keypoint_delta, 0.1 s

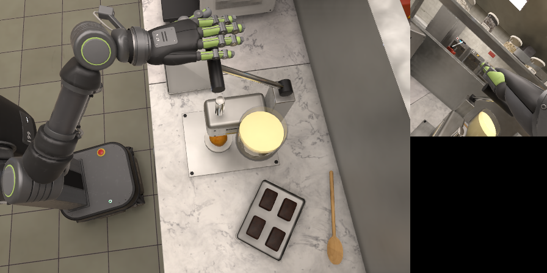R -21 512 341, 46 88 15, 86 -48 18, 25, tips 54 94 69, 28 130 89, 5 140 91, -19 132 87, -41 113 77. Camera 1012, -3 96 29, 100 3 0

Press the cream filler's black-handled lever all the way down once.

R529507504499501499507496501t499500500i500502497m499499501r500500500l500501500
